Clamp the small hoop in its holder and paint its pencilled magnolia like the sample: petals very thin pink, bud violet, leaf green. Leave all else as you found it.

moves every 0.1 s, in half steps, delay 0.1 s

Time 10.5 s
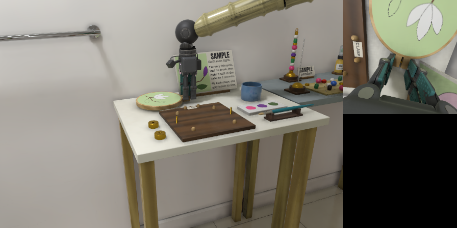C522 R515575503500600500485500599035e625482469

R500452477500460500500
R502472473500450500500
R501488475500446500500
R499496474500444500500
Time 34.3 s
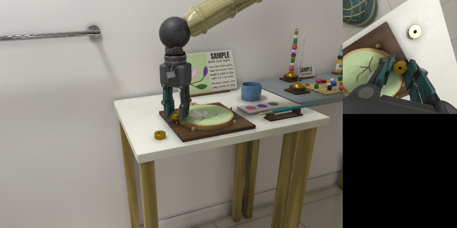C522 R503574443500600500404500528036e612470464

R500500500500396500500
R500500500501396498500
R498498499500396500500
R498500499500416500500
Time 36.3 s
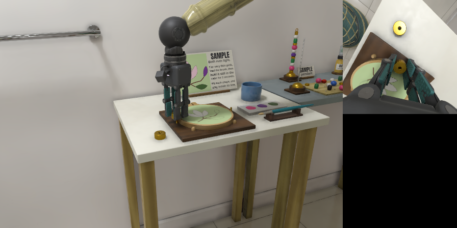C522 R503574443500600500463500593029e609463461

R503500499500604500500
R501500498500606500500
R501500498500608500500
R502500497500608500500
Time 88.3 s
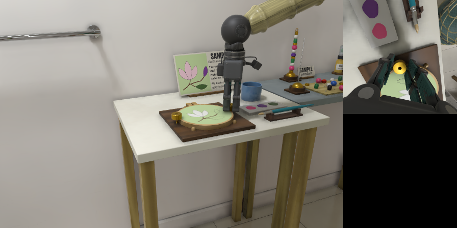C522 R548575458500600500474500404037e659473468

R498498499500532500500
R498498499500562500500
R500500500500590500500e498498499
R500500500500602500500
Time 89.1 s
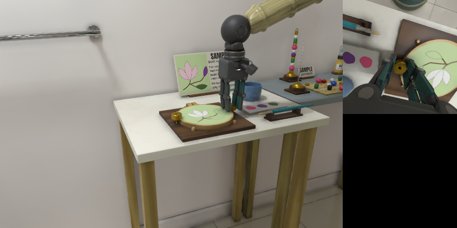C522 R548575458500600500400500499029e658470468

R500500500500604500500
R500498500500606500500
R500498500500604500500
R500498500500604500500
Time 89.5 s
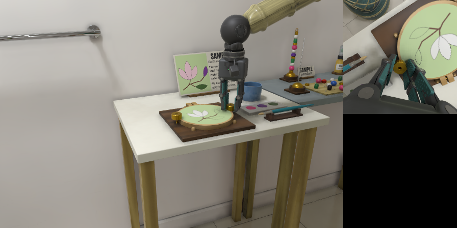C522 R548575458500600500428500570029e657468467

R502498501500604500500e497492498
R502498501500606500500
R502498501502604501500
R502498501502604501500
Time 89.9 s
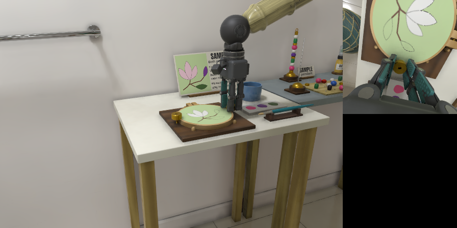C522 R548575458500600500488500599029e656465467

R502498501502604501500
R501498498502604501500e499490497
R501498498502604501500
R501498498502604501500
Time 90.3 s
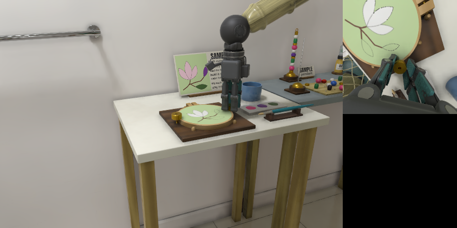C522 R548575458500600500568500573029e654463466

R501498498502604501500
R501498498502606501500
R501498498502602501500
R501498498500580500500
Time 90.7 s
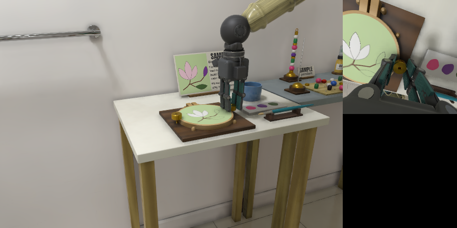C522 R548575458500600500600500508029e653459465

R501498498500560500500
R501498498500552500500
R501498498500548500500
R501498498500548500500e498496499
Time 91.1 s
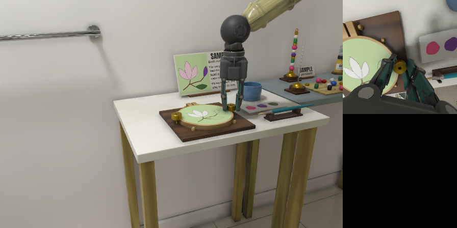C522 R548575458500600499597500475029e652457464

R501498498500550500500
R501498498500550500500
R501498498500548500500
R501498498500538500500
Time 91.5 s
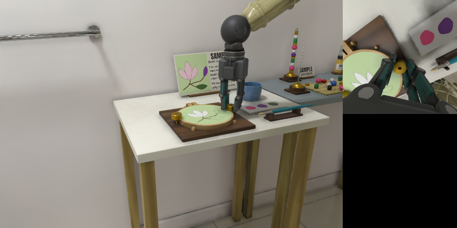C522 R548575458500600499581500441029e651455464

R500498500501528498500
R500498500501522498500
R500498500500520500500
R500498500500522500500
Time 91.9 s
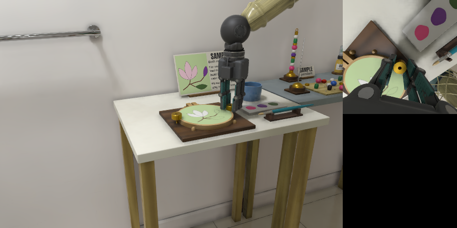C522 R548575458500600500573500432029e650454463

R500498500500522500500
hold
hold
R500498500500506500510
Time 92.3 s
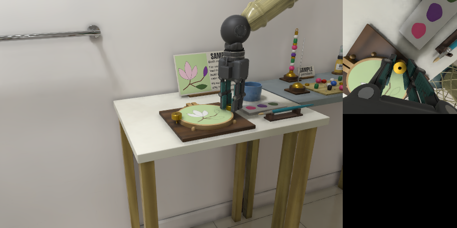C522 R548575458500600500569500427029e650454463

R500498500500506500508
hold
hold
R499496497
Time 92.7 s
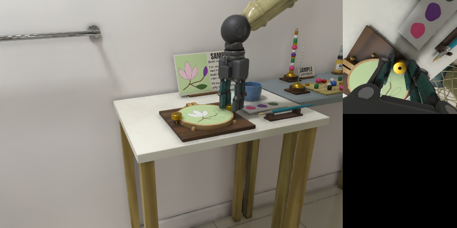C522 R548575458500600500567500426037e650454463

R501476498501498498500
R504456498503492499500
R511456497504472500500
R519470495507450500500e535496496
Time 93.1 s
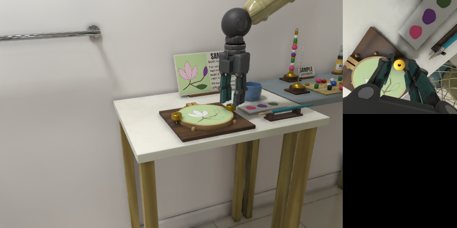C522 R549568458500600501574501433037e653451462

R524484496508440498500e533504499
R525492497508436498500e533506499
R525494497508436498500e532504498
R525496494509436496500e532506498
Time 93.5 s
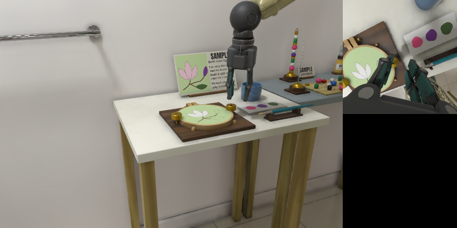C522 R555565457499600507596503473037e661452461

R525498494509438496500
R524498496508436498500
R525498497509436501500
R526498495509436501500
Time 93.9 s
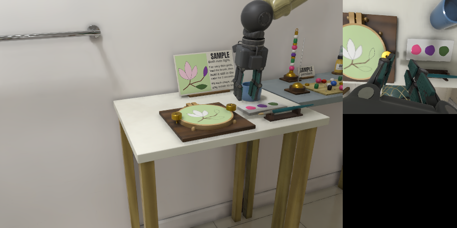C522 R561565456494599513596502526037e669454461

R525498494508436502500
R522496495506438501500
R524498496505438503500
R525498494506436506500
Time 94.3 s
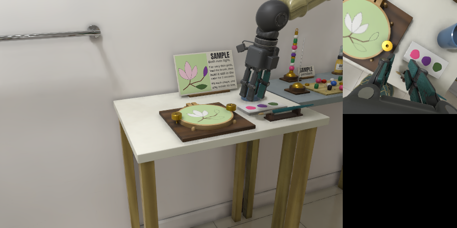C522 R565565455486598513578502563037e682458459

R525498494505436508500
R525496494505436508500e576550487
R525498494503436507500e574554486
R525498494503436507500
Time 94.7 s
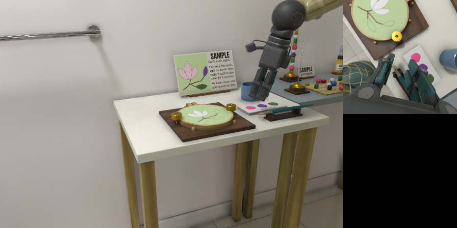C522 R571564454474596506534503594037e698468457

R525498494505436508500
R523498493502436508500
R523498493502438508500
R522498495503444507500
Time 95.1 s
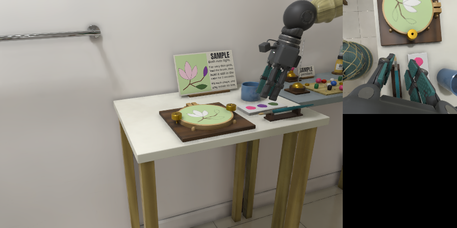C522 R576564453468595496494502600037e710479453

R516498496502456504500
R511498497502470504500
R505500499502484501500
R501500498500494500500
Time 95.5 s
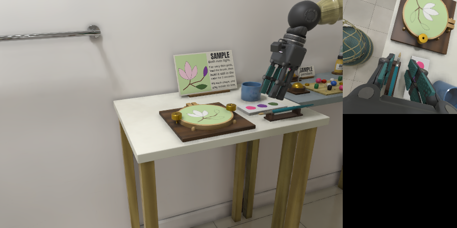C522 R579564452467594490470500595037e715484451

hold
hold
R517510503
R534522509
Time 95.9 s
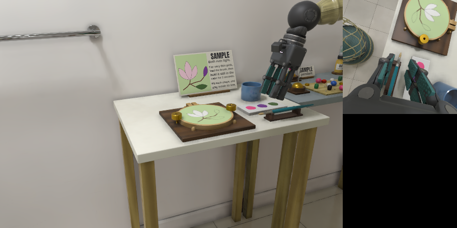C522 R580564453467594490469500595037e716485451

R548532513
R550538514
R536542510
R520540505
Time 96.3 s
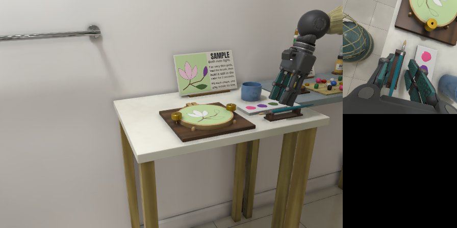C522 R589572456467594489469500595037e726499445

R509536501
R503530499
R501516498
hold
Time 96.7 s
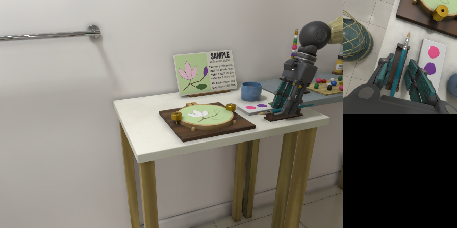C522 R591579456467594490469500595037e726500445

hold
hold
R498500499
R498500499500500500463
R500500500
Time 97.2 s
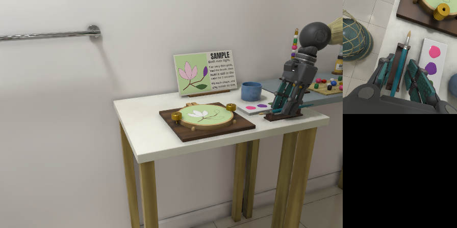C522 R591579456467594490469500595037e726500445

hold
hold
hold
hold
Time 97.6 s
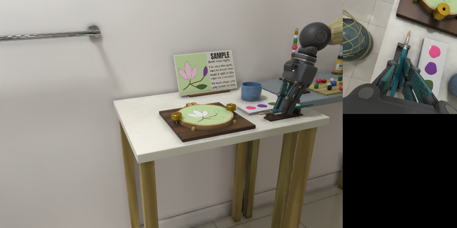C522 R591579456467594490469500595011e726500445

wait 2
R497474501501498498500
R497448505505494496500
R492442521517484487500
R486448538530472478500
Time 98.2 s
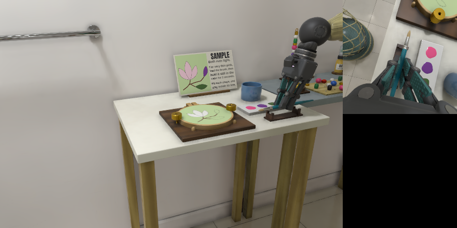C522 R590571458471596493464496593011e724496446

R480458544537466473500
R478468540537464473500
R478472536538464476500
R475472534538464476500e421420522
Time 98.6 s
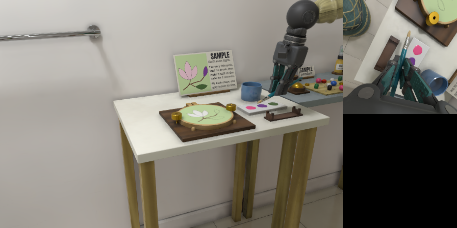C522 R586563467489598514439482577011e708475453

R472474530537466473500e422426521
R471474525537466473500e418426516
R470476519538464476500
R469478516538464476500
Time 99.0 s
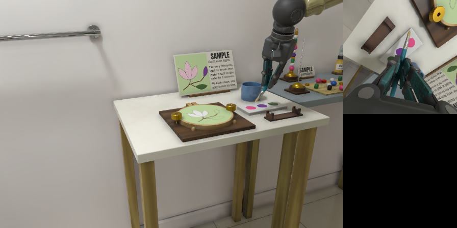C522 R581559472499593536421478556011e691459456

R468480514537466473500
R466482510537466473500
R467484504536464475500
R469488500536464475500e423464500
